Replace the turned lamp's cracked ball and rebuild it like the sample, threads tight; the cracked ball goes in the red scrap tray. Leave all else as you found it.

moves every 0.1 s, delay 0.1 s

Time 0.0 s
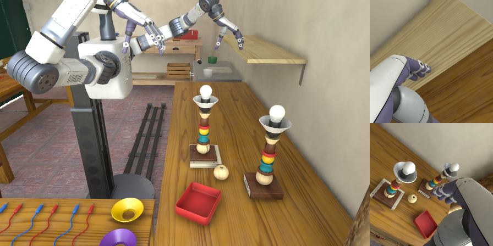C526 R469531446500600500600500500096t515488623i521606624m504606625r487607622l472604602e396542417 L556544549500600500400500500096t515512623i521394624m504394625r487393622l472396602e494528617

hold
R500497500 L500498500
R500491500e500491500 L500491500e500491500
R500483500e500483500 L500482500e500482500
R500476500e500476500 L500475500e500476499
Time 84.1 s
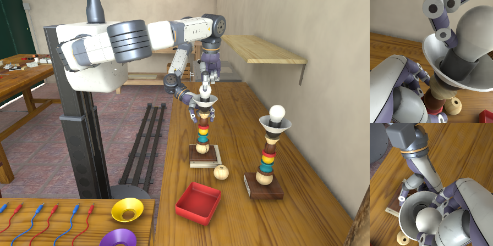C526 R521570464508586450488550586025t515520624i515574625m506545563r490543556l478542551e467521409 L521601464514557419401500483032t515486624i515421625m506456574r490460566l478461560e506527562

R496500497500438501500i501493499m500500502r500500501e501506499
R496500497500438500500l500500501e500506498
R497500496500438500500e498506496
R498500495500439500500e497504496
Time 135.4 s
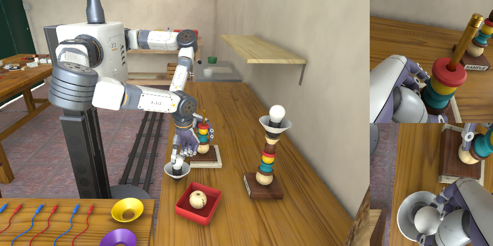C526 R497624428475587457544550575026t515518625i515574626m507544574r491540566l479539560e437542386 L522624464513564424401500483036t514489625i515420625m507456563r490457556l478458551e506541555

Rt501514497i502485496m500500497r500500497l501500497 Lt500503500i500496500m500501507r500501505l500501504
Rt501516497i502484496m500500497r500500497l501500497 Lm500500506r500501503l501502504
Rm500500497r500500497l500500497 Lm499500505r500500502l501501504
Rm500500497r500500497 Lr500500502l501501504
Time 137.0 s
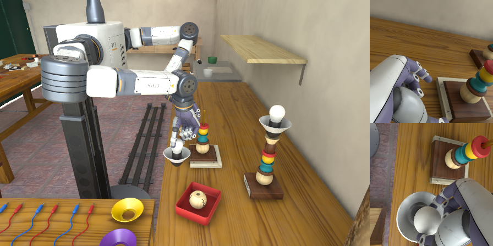C526 R497603428476587457543549575025t515519624i515572625m507545563r490542556l478542551e433536385 L506616502513560421401500483043t514493625i515414625m506457574r490460566l479461560e508536588

R499481501500483501500 L484524533497500499500e493534534
R499483501500481501500 L490534520e492543528
R500482501500481500500 L495536511e492540516
R499481501500481500500 L498528504e495527505
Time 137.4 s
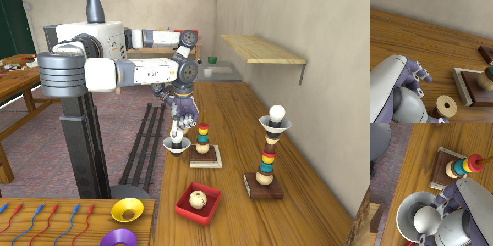C526 R497595428486587452524550583025t515519624i515572625m507545563r490543556l478542551e434534385 L500627514514557419401500483043t514493625i515414625m506457574r490460566l479461560e505551598

R499480500500481500500 L499516500
R499480500500481500500
R499479501500481500500e502491502
R498478501500481500500
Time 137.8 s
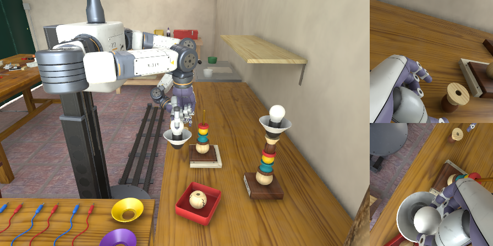C526 R497587428500587450501550587025t515519624i515572625m507545563r490543556l478542551e434531385 L500633514514557419401500483043t514493625i515414625m506457574r490460566l479461560e504555598

R499478501500481500500
R499478501500481501500
R499478500499481501500
R499478500499481500500
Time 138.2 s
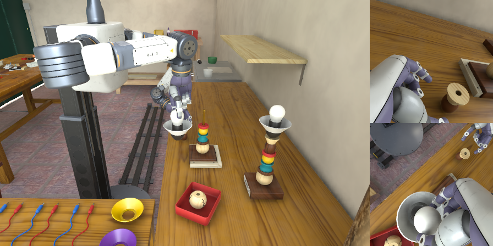C526 R497578429513587452477550584025t515519624i515572625m507545563r490543556l478542551e434529386 L500632514514557419401500483043t514493625i515414625m506457574r490460566l479461560e504554598

R499478500500481500500
R499478500500481500500
R499479500500482500500
R499482500500484500500e501491502
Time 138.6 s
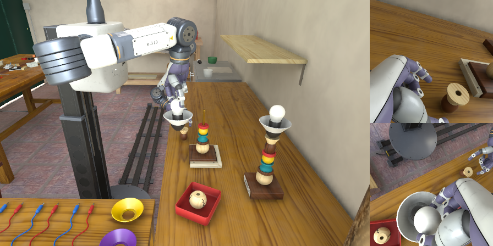C526 R497569429526586457455550574025t515519624i515572625m507545563r490543556l478542551e435527386 L500632514514557419401500483043t514493625i515414625m506457574r490460566l479461560e504554598

R500487500500489501500
hold
L500501500
hold
